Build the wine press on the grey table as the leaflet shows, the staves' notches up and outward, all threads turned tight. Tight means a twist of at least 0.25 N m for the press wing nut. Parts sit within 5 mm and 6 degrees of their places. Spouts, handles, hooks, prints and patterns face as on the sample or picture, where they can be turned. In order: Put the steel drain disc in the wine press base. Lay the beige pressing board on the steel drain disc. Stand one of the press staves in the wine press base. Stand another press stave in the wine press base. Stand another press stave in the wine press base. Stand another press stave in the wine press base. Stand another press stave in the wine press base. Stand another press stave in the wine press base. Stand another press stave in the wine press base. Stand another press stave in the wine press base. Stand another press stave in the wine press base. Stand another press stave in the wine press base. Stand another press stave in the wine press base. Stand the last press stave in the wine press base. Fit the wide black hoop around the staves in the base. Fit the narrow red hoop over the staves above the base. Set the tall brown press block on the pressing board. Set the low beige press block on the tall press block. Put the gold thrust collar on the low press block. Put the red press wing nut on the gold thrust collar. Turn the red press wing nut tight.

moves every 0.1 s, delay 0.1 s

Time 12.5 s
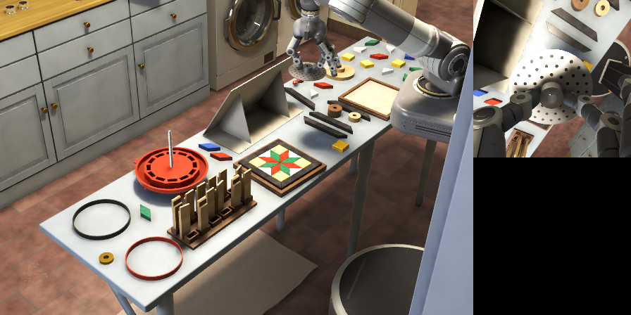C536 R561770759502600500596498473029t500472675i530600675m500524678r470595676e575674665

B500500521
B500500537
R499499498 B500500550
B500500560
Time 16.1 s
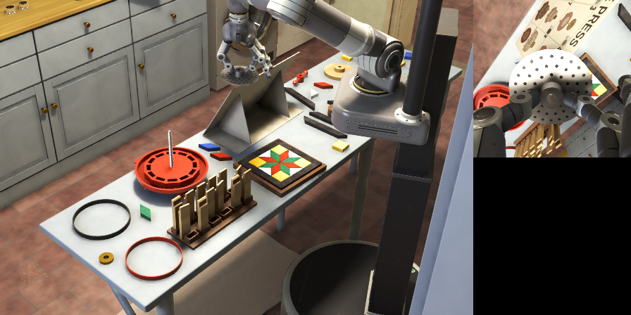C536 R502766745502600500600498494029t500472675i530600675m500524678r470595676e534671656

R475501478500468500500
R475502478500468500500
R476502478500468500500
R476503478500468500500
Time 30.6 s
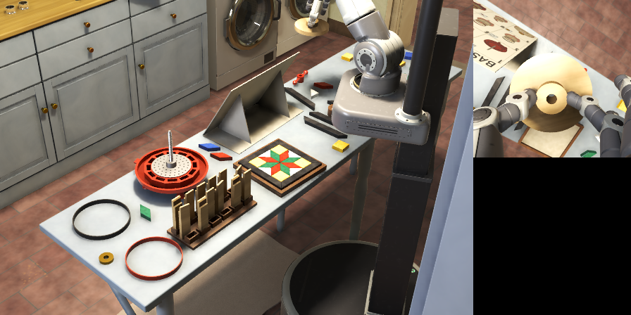C536 R571763838480598507519497598039t500467676i530595676m500529678r470595676e563656746

R463500459499476500500
R463500459499476500500
R464500459499477500500
R464500459499477500500e498491478
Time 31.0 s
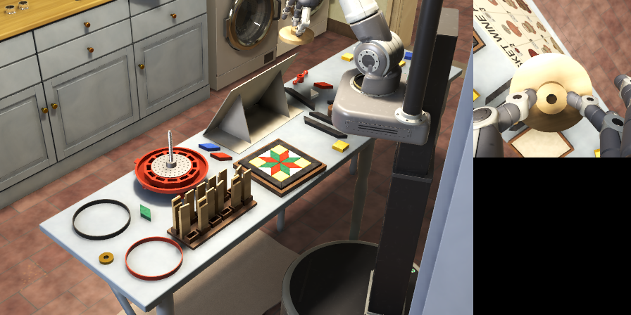C536 R555764820479598499482497598039t500467676i530595676m500529678r470595676e564648734

R464500459499476500500
R464500460499476500500
R464500460500477500500
R464500460500477500500
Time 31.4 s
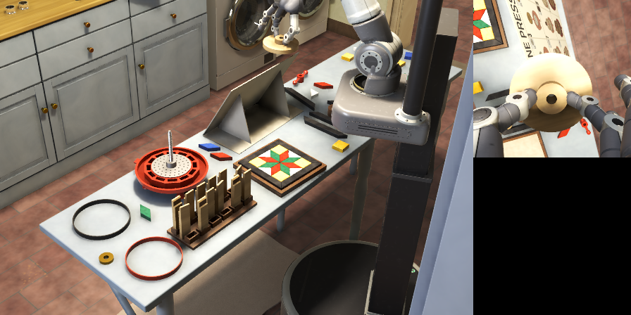C536 R539764802481598492448497585039t500467676i530595676m500529678r470595676e564644725

R464500459499477500500
R464500459499476500500
R464500460499476500500
R463500459499477500500
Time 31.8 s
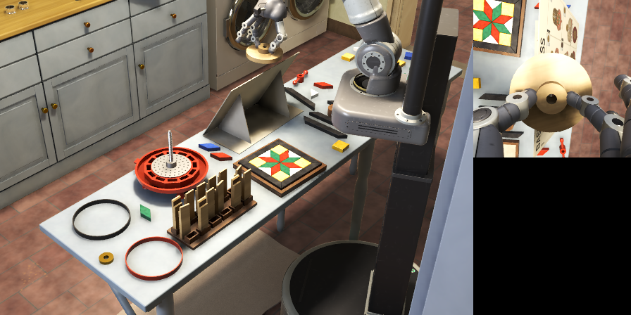C536 R523764783485598485421497561039t500467676i530595676m500529678r470595676e564642717

R463499459500477500500
R464499460500477500500
R464500460500477500500e488504488
R464501459499477500500e486505488
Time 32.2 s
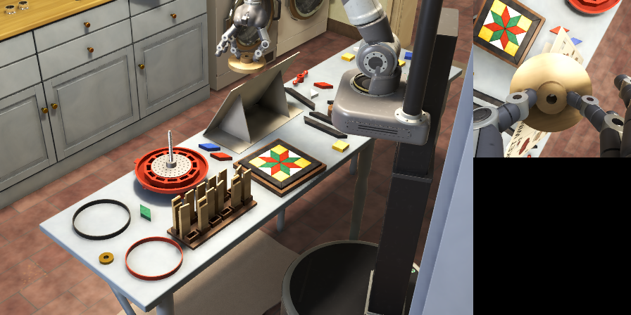C536 R507764765492598481404498529039t500467676i530595676m500529678r470595676e562642712

R463500458499476500500e486506490
R463500459500476501500e486506490
R464500460500477501500
R464500459500477500500
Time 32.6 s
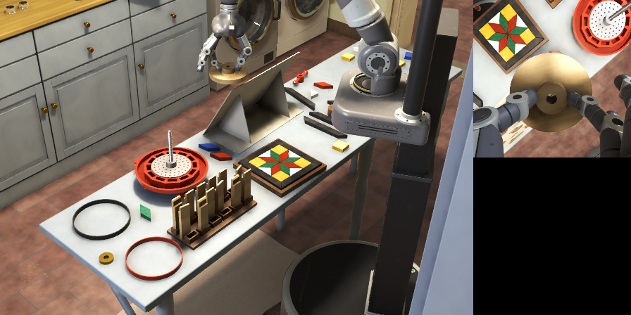C536 R491765747499598479400498492039t500467676i530595676m500529678r470595676e555644707

R464500459499477500500
R464501459499477501500
R464500459500477501500
R464500459500477500500
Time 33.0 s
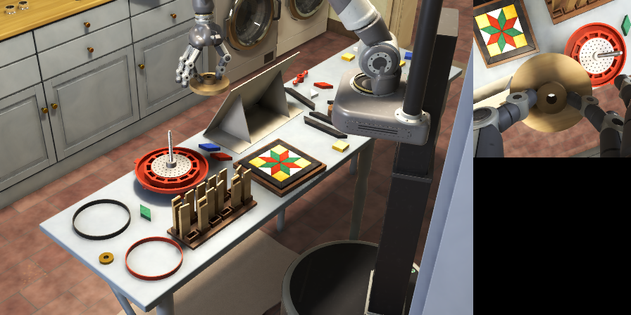C536 R475765728507598480410498457039t500467676i530595676m500529678r470595676e547649703

R463502459500477500500
R464505459500477501500
R465510459500477501500e474526485
R467516462500478501500e472530485
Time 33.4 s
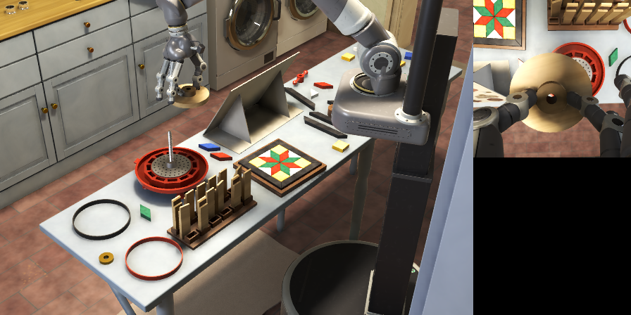C536 R459766710514598484431498428039t500467676i530595676m500529678r470595676e536658699

R471527467500482500500
R478534475499486501500
R488532487499492501500
R496524496
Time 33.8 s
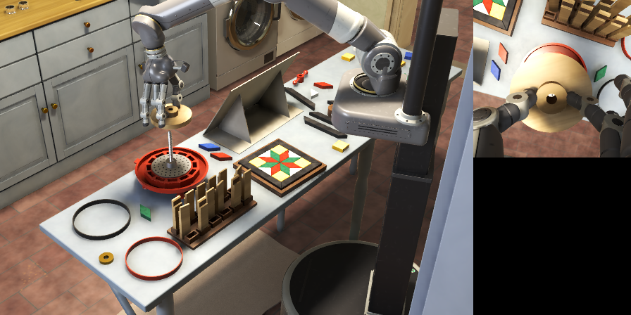C536 R446777695518598488454498411039t500467676i530595676m500529678r470595676e524672693

R500513501500500501500
R501503501
hold
hold
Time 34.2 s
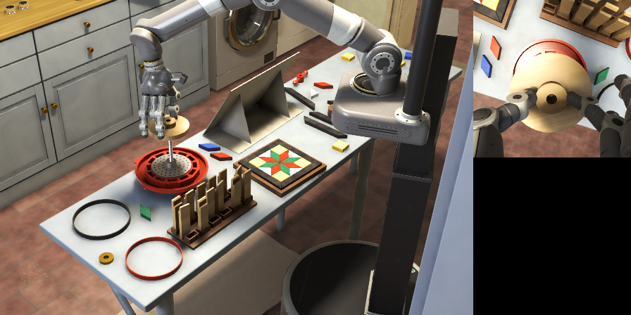C536 R445784694518598489457498410039t500467676i530595676m500529678r470595676e522676693

R500506501
R500513501501500501500
R500519500
R501524500501500500500
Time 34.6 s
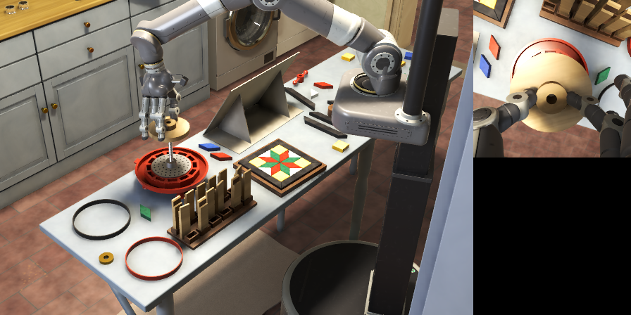C536 R445787694517598489456498410039t500467676i530595676m500529678r470595676e522676693

R500533500
R499540500
R500542500
R501538500
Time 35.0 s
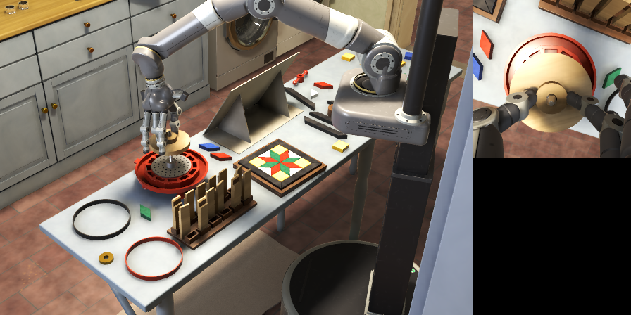C536 R445802694518598490456499410039t500467676i530595676m500529678r470595676e518684693

R501529500
R500519501
R500508501
hold
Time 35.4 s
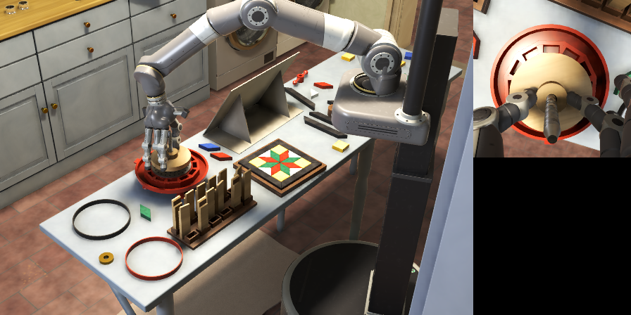C536 R445815694518598490456499410039t500467676i530595676m500529678r470595676e514691694

hold
hold
R500501500t500508498m500488497e499501496
Rt500501500m500499500
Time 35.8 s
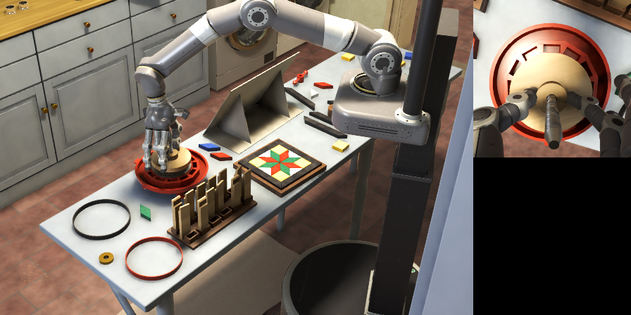C536 R445815694517598490456499410039t500467676i530595676m500529678r470595676e514691694

Rt500498500m500501500
R500499500t500497500m500502500
R501490499500499500500t500496500m500503500
R504481496500497500500t500494500i500509496m500506500r500509496
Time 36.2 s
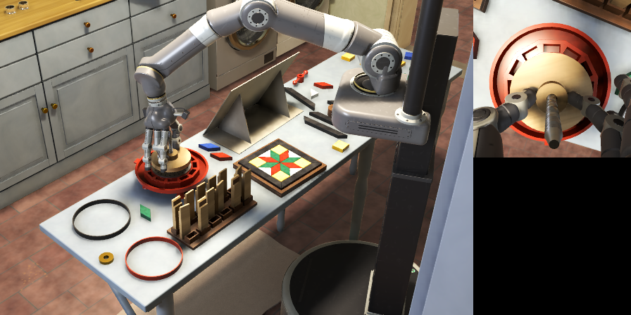C536 R445815694517598490456499410044t500465676i530595676m500532678r470595676e514691693

R516479487499489500500t500496500i500517491r500519490
R530483477498480499500t500498500i500517490r500520489
R536488472499475499500i500516489m500501500r500515490
R538492471499474498500i500514489r500509493
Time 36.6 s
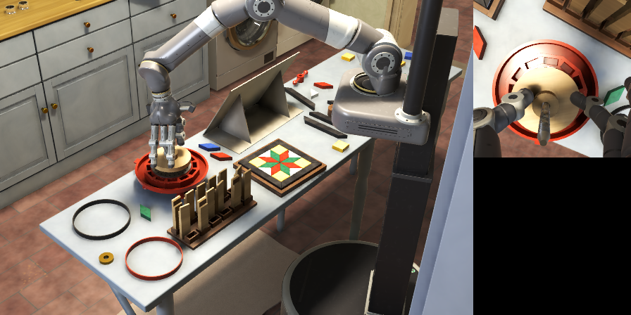C536 R452808689519598492472497404053t500461676i530609669m500537678r470611668e519681691

R539494470499474498500i500511492
R539494470499473498500i500507494r500506495
R539494470499473497500
R539494470499474497500i500500499r500505496e516483484
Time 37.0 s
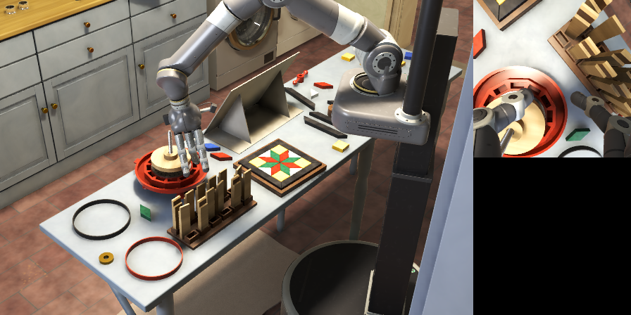C536 R469804676522598499513496401054t500461676i530624658m500537678r470617664e526670685

R539495470499474497500i500505496r500505496e517483482
R539495470499474498500i500505496r500505496
R537496471500475498500r500504496
R534499474500477498500
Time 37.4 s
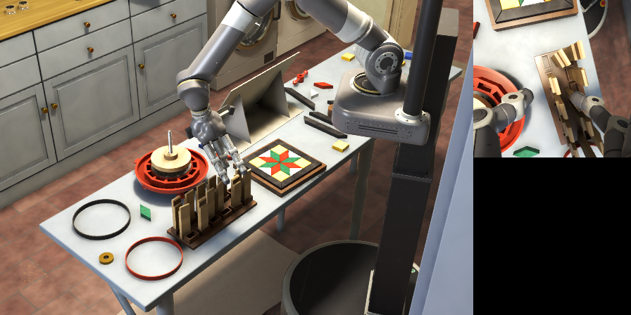C536 R487802663524597507551493414054t500461676i530622659m500537678r470622660e534662678

R524506481500484498500i500501499
R513510490500491498500
R505508497
hold
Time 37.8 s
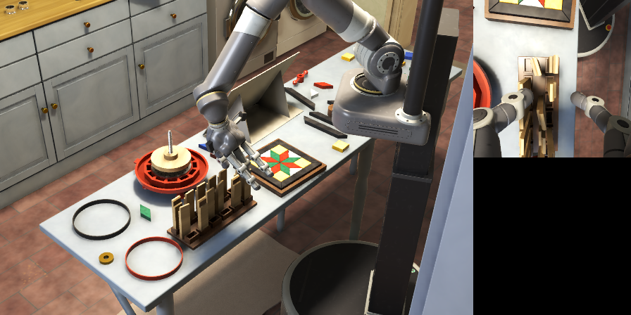C536 R498804654523596513571492430054t500461676i530624657m500537678r470624657e536660673

R500500500
hold
Rt500504500m500495500
Rt500512500m500488500
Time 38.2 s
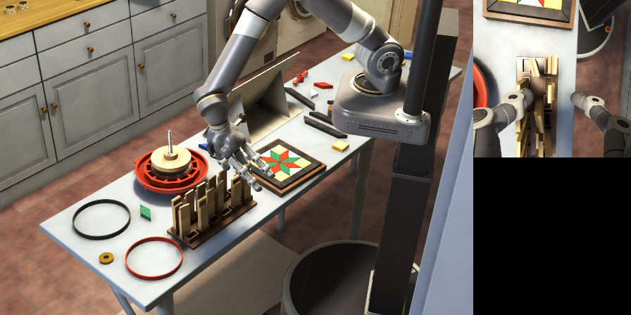C536 R498805654524596513572492431054t500461676i530625657m500537678r470624657e536661673

R500501500m500488500
Rt500512500m500487500
R500501500t500501500m500497499
R500501501t500506499i500497502m500490497r500497503
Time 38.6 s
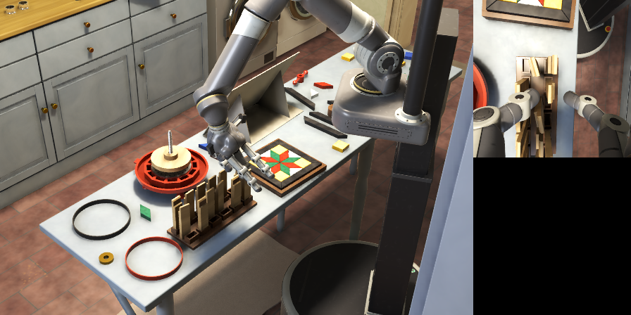C536 R498805654524596513571492431031t500471676i530625657m500525678r470624657e536661673

R500503501t500505500i500500499m500497500r500501500
R500508500t500504500i500501499
R500513500t500500501m500501501r500501499
R500514500t500506498i500498502m500490497r500498502
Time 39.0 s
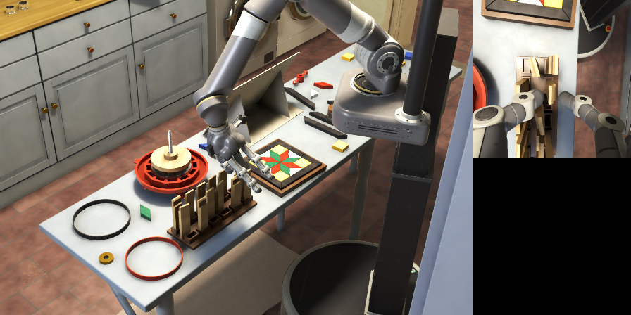C536 R498807654524596513571492430020t500476675i530624657m500520678r470625657e535662673

R500513500t500502500i500500501m500499500r500501499
R500508500t500504499i500498502m500494498r500500499
Rt500499501i500501499m500505502r500502498
Rr500503497
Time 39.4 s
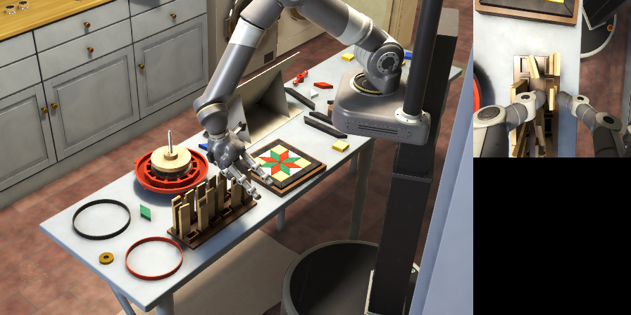C536 R498812654524596513571492431014t500479675i530624658m500516677r470623659e532666672

hold
Rt500503500m500497500r500504497
Rt500505500m500495500
R500501500m500495500
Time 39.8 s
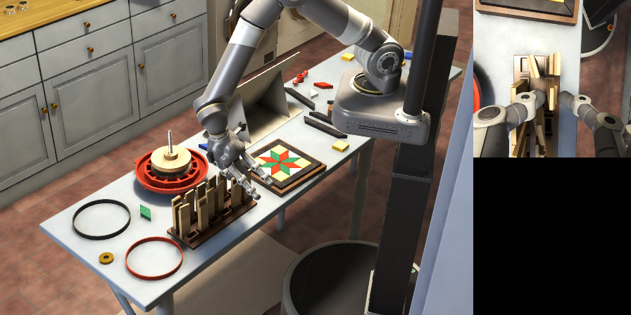C536 R498812654524596513571492431017t500478676i530624657m500519678r470622659e532666672

Rt500504500m500495500
Rt500504500m500495500
Rt500504500m500495500
Rt500501500m500499499
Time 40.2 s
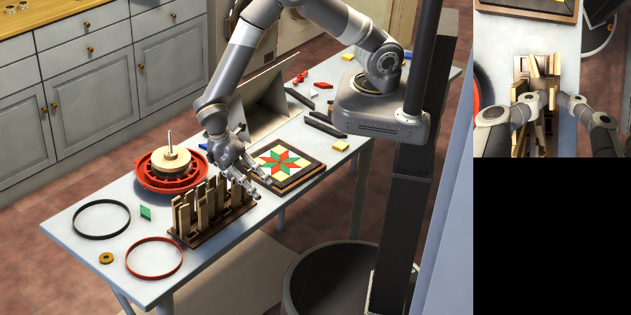C536 R498813654524596513571492431006t500483676i530624657m500513678r470625657e532666672

R501498500t500505498i500498502m500491496r500497502
R501488500t500510495i500494505m500482491r500493506
R500474500t500514493i500493506m500477488r500493506
R500460501i500492506m500478489r500492506
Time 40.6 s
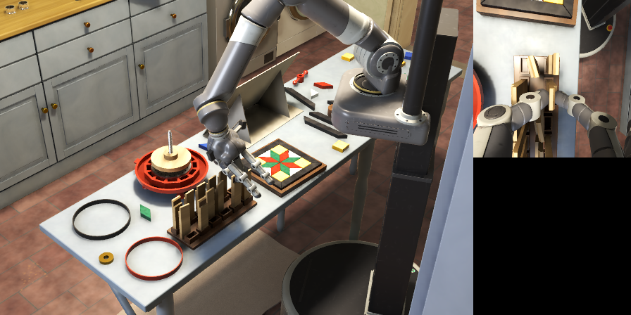C536 R498809654524596513571492430003t500485675i530621660m500511678r470621660e533664672

R499451501t500514494i500492506r500492506e526473506
R496447502500501500500i500492506r500492506
R491448503500503500500i500492505r500492505
R480454509500508499500i500492505r500492505
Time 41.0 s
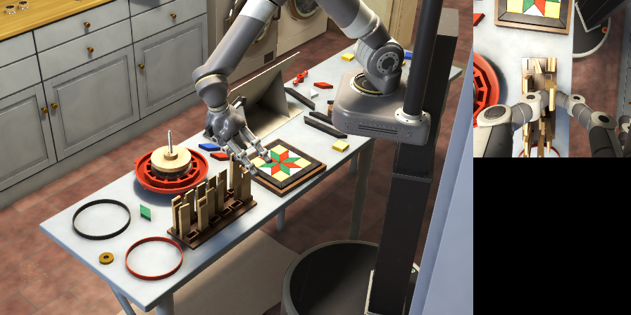C536 R496787655523597513571492430002t500486675i530612667m500511677r470611667e544653676

R468464514500514499500i500492505r500492505
R458482518501518499500i500492505r500492505
R452499520501520499500i500492505r500492504
R451513521500520499500i500493504
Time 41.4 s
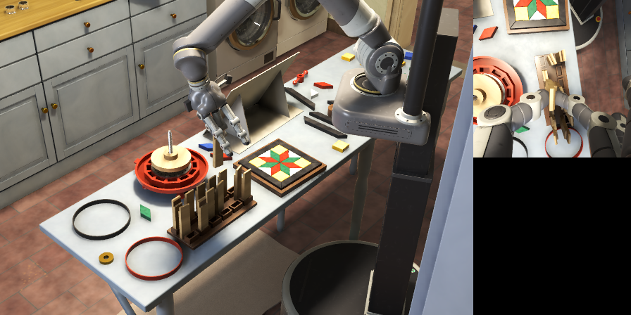C536 R482775661526596508554492416002t500486675i530602673m500511677r470602673e544652680

R453521521500519500500
R454524520500519501500i500498501r500496501
R455525520500519501500
R457528519500518501500e470542506
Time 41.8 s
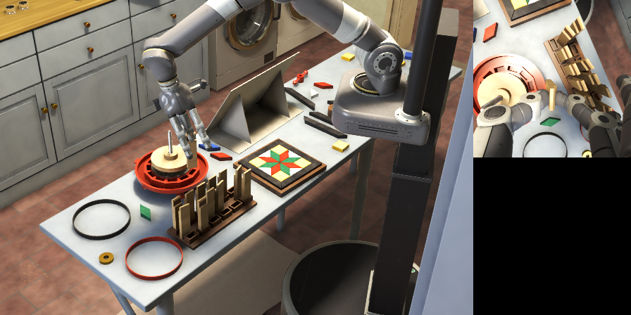C536 R461783669528596500527492404002t500486675i530597676m500511677r470595676e529667683

R462530517500516501500e474542505
R476528510500510501500e482531505
R490523505e490518503
R498513501e497507500
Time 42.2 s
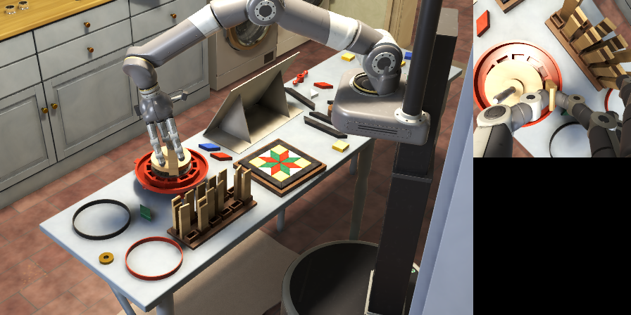C536 R448795675528596494508492401002t500486675i530597676m500511677r470594676e518684686

R500505500500500501500
hold
hold
R499503501499500500500
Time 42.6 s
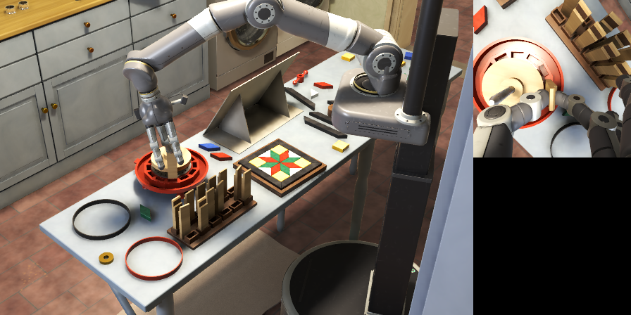C536 R447797675527596494508492401002t500486675i530597676m500511677r470594676e517686686

R498507503498501500500
R498510503
R499511501
R500514500
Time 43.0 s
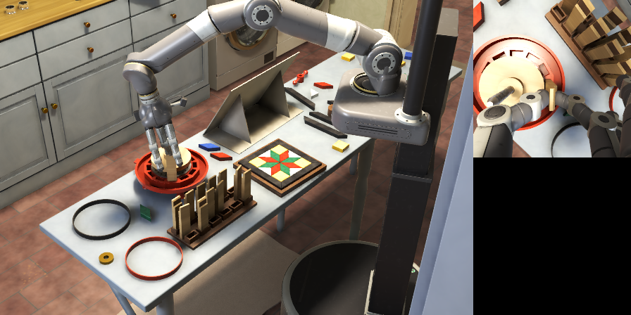C536 R447801676527596492507490401002t500486675i530597676m500511677r470594676e516688687

R500516500
R500511501
hold
hold
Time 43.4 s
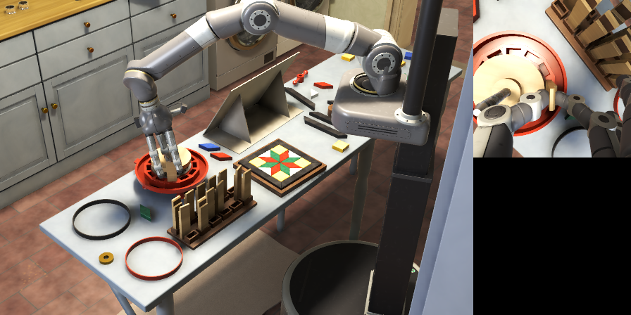C536 R446806676527596493507490401002t500486675i530597676m500511677r470594676e514692687

R501500500
Rt500510496i500499500m500483493
Rt500503499i500499500m500494498
R500501501t500499500i500501500m500501500
R500501501t500498500i500501500m500502500
R500498501t500497500m500503500
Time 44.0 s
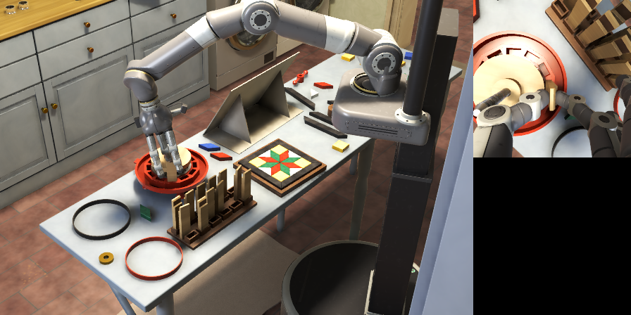C536 R447806676527596493507490401005t500485675i530597676m500513678r470594676e514692687

R501489501t500497500
R504479500500498500500t500497500i500503498m500503500r500504498
R516476495500491500500i500510494r500512495
R531481489500484500500i500515491r500519490
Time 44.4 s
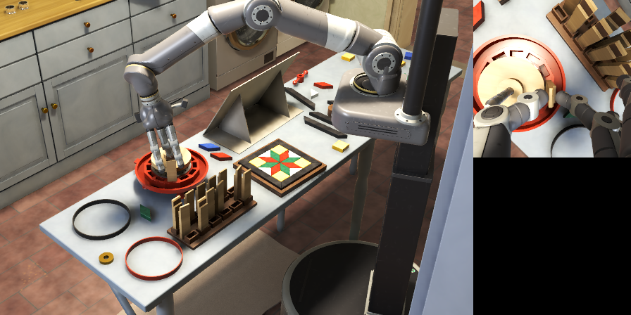C536 R448800676527596494510491401011t500482675i530599675m500516678r470596675e516688687

R542491485500480500500t500499500i500516490r500516490
R547501484501477500500i500516489m500501500r500516489
R548506485501475500500i500512490r500512491
R547506484501476500500i500508493e520475486
